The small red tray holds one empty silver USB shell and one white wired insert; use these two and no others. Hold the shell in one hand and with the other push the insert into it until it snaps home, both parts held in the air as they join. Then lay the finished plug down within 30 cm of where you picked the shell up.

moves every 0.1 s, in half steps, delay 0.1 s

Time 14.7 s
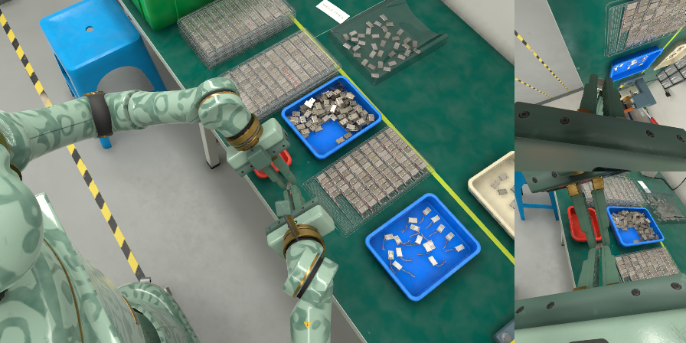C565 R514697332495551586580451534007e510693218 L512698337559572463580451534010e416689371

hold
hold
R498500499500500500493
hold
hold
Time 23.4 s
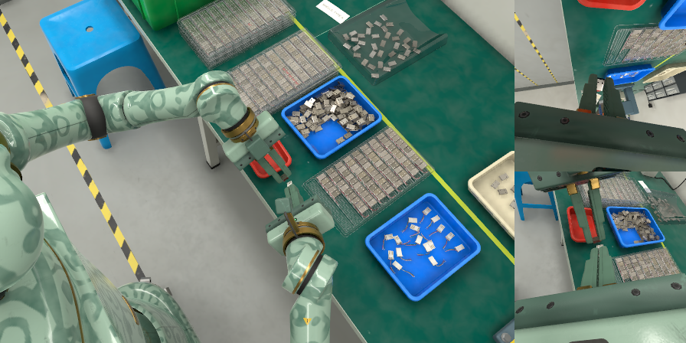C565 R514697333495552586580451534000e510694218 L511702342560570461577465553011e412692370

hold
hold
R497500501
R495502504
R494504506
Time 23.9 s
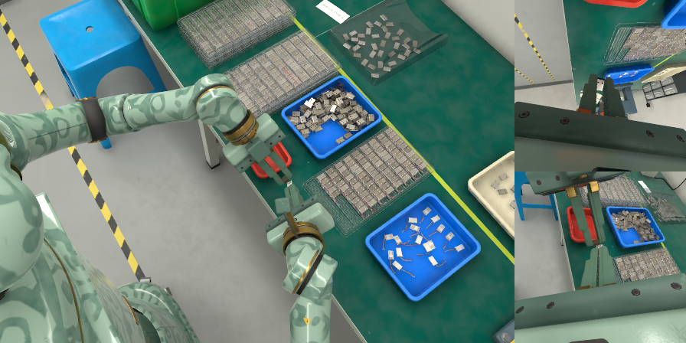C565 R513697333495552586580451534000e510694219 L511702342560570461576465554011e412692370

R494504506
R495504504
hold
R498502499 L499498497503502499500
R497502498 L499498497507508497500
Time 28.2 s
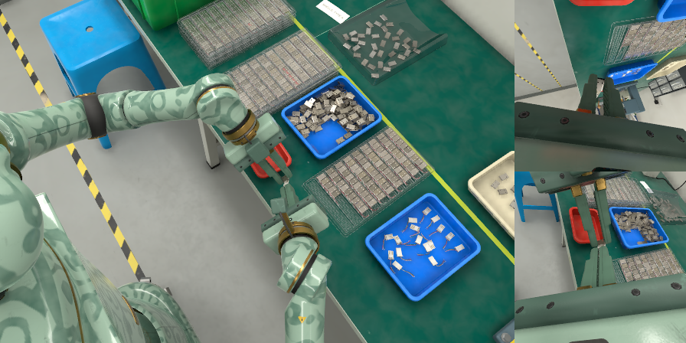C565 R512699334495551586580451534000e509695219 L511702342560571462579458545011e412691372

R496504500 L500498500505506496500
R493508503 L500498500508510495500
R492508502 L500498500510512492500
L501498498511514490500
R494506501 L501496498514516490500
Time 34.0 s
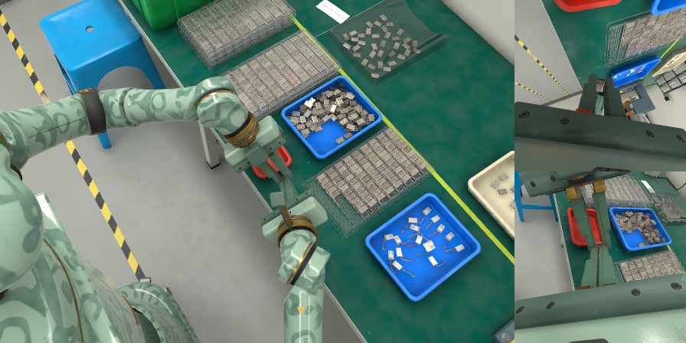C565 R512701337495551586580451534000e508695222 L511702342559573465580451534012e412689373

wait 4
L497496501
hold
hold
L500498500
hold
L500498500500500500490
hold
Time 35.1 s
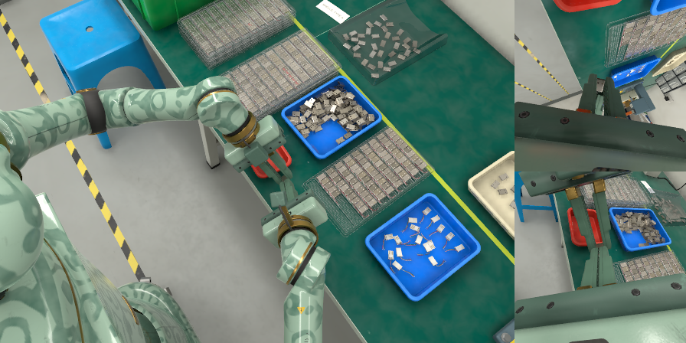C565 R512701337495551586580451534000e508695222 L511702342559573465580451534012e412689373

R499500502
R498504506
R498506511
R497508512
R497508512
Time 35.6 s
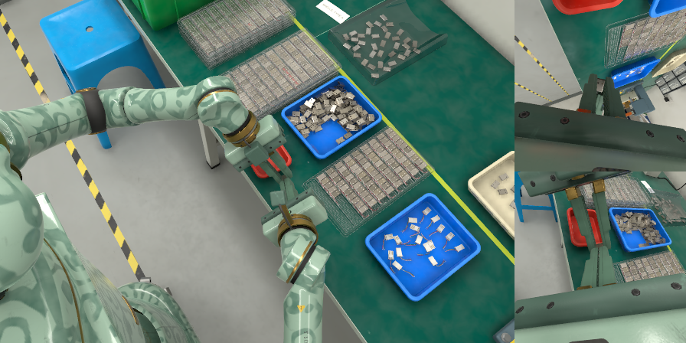C565 R512702338495551586580451534000e508696223 L511703343559573466580451534011e412689373

R497508512
R497508512
R496510514 L499492487
hold
R497508512
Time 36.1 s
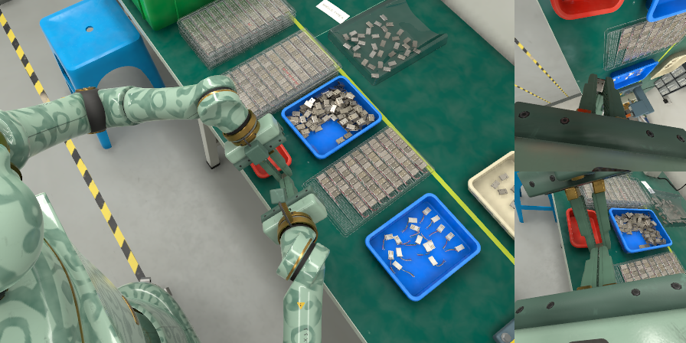C565 R512702340495551586580451534001e507696224 L511703344559574467580451534011e412689374

hold
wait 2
R496502502
R499498494
R498496492
R498496492
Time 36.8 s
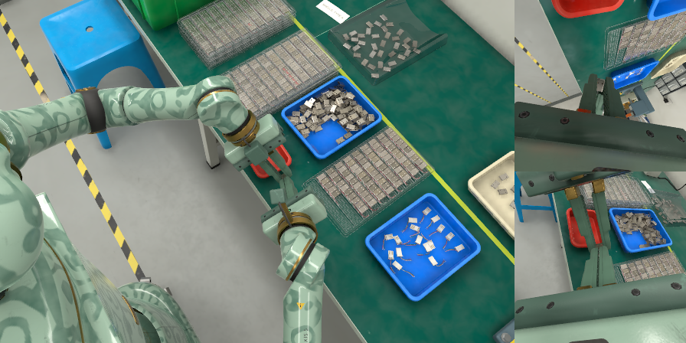C565 R512702338495551586580451534000e508695223 L511703343559573466580451534011e412689373

R499496494
hold
R499498497
hold
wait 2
R499500502500500500512
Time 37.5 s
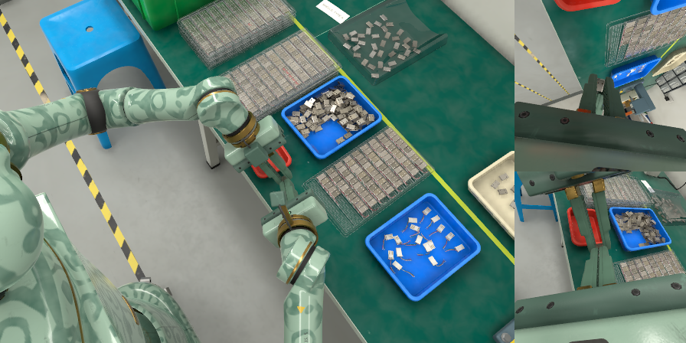C565 R512701337495551586580451534000e508695222 L511702342559573465580451534011e412689373

hold
hold
hold
R500496496500500500507 L496498502500502500500
R501488479 L490498520505508503500
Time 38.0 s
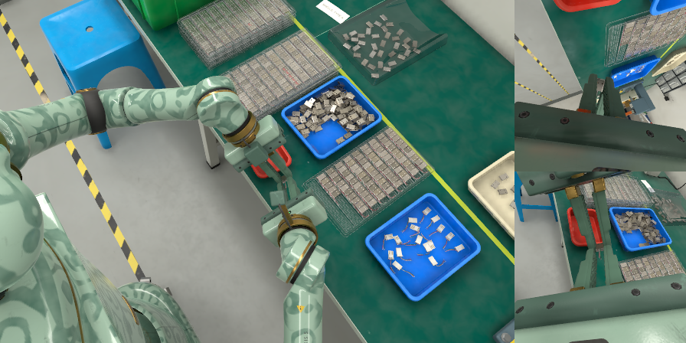C565 R512702338495551586580451534019e508695222 L511702342559573465580451534011e412689373

R504476460500500500509 L481496538511516505500
R511466441 L479498541516524505500
R519458429500500500506 L482500536517530506500
R525458423 L488504530518532509500
R528458425500500500504 L490504527521532508500
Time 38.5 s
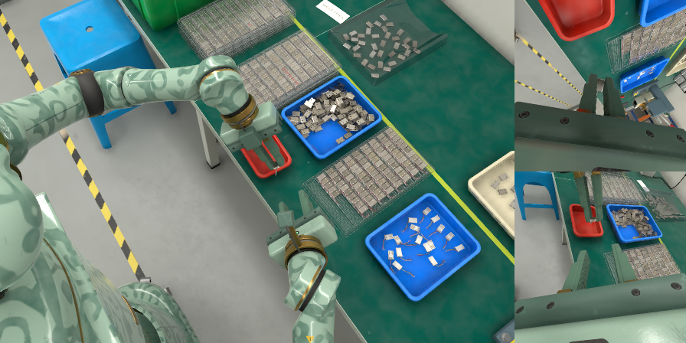C565 R516693323495551586580451534034e512691208 L507702351547580463588453509011e413680381

R528462433 L492506524521532508500
R526466440e505476447 L492504524521532508500
R520476456500498500500 L493504522519530507500
R514484471 L493506522519530507500
R507492485 L494506520519532507500
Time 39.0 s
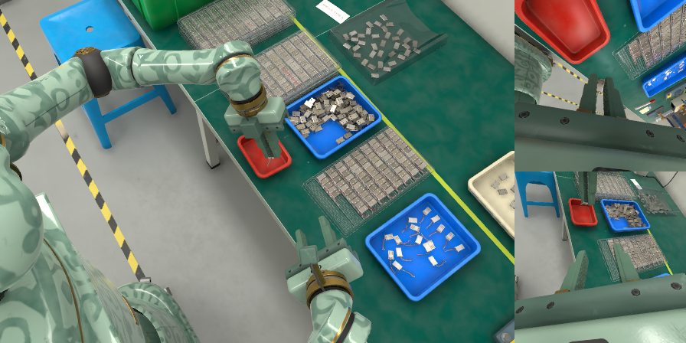C565 R521686310495551586580451534038e514685197 L505703357533588466589459479011e417672384

R503496495 L494504520521532508500
L494504520521532508500
L494506520519530507500
L497508519519530507500
L497508519519532507500
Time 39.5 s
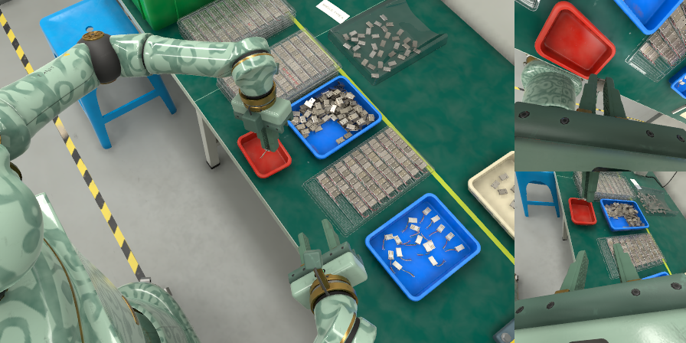C565 R522685309495551586580451534038e514684196 L504706363516596477580473446011e424662386

L496508521522532507500
L496508521522530507500
L496510521519530507500
L496516521519532507500
L496526521519532507500
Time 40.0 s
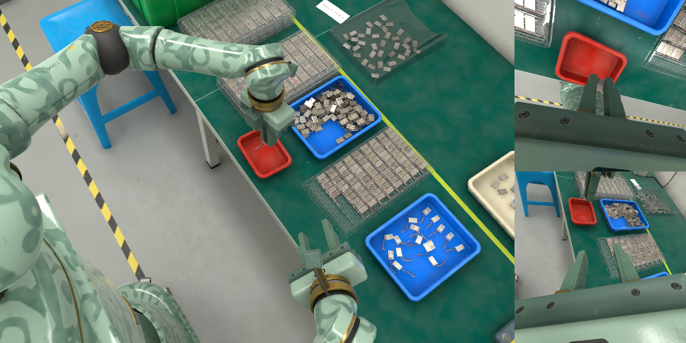C565 R522685309495551586580451534038e514684196 L503708368506599489564488424011e428657386

L497536519519530507500
L499556513513520506500
L500572504506508502500
L499564502
L500542500
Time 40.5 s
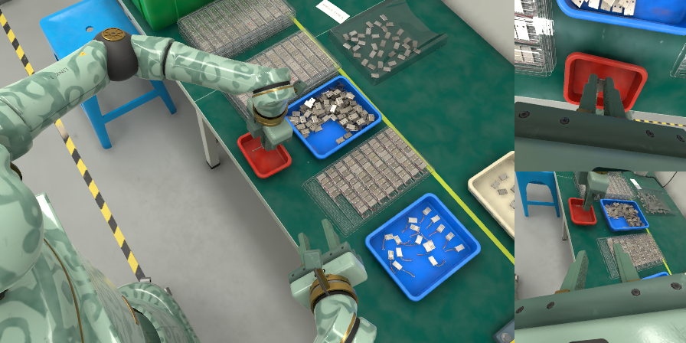C565 R522685309495551586580451534038e514684196 L503722371500600500550500413011e432658384

L500520500
hold
hold
hold
L498498499500500500510
L498498499500500500508
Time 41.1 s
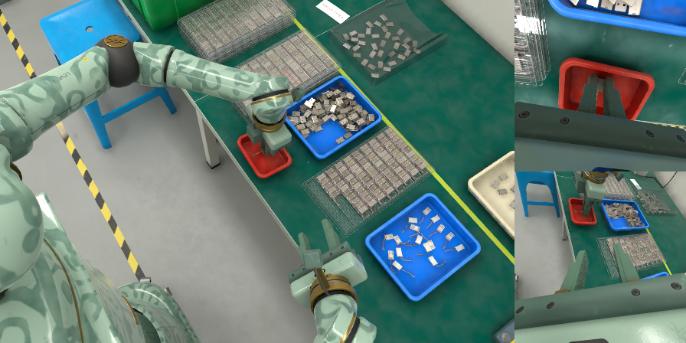C565 R522685309495551586580451534038e514684196 L503726371501600500550500413011e432662382

hold
hold
L500482500499500497500
L497454501500500493500
L495432504499500483504e463484529
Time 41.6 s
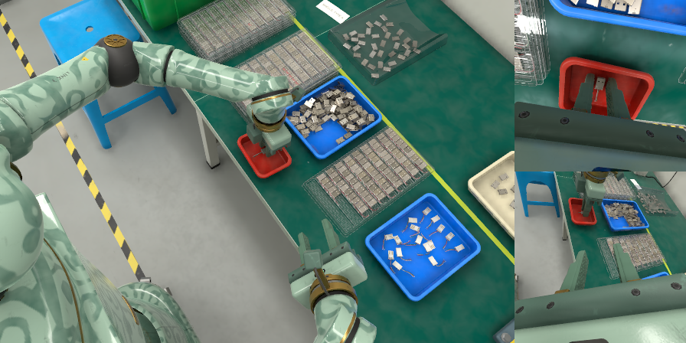C565 R522685309495551586580451534038e514684196 L503724371502600500550499413019e430660384

L490424508499500471500e440490535
L486432510499500464503e427500534
L488442511498500461500
L487454509498500461503
L489460510498500461500
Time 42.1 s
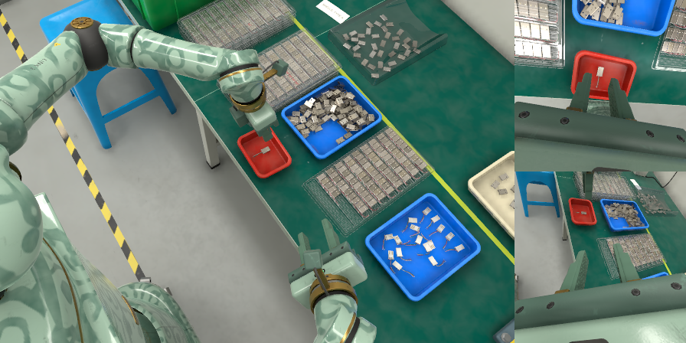C565 R522685309495551586580451534038e514684196 L501708373526597500548487413026e416659391

L487464509498500461503
L487466509498500461500
L489466510500500462503
L488468511499500464500
L490478508498500473500
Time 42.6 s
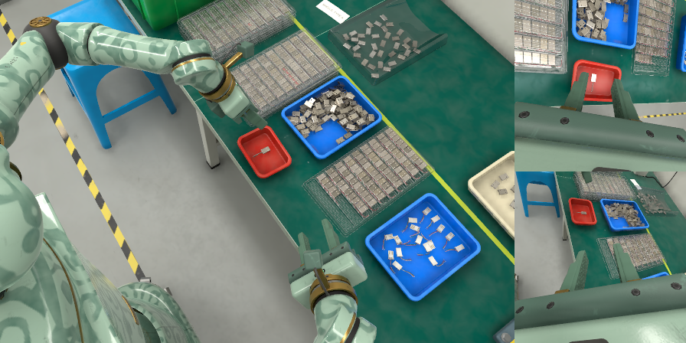C565 R522685309495551586580451534038e514684196 L498698376558582500541471413035e396662393

L493490503500500486500
hold
hold
hold
hold
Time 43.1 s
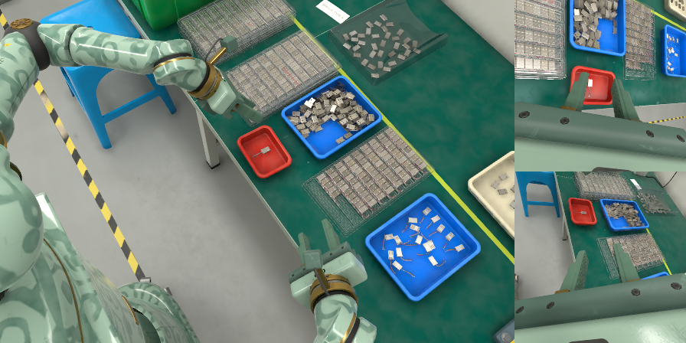C565 R522685309495551586580451534038e514684196 L496695377567574500537466413035e389663393

hold
hold
hold
hold
hold
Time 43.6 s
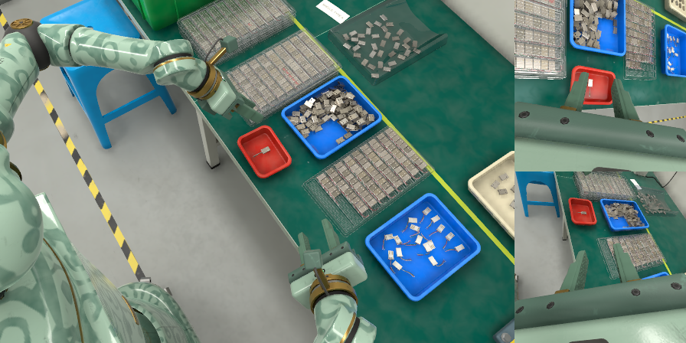C565 R522685309495551586580451534038e514684196 L496695377567574500537467413035e389663393

hold
hold
hold
hold
L500498500
done
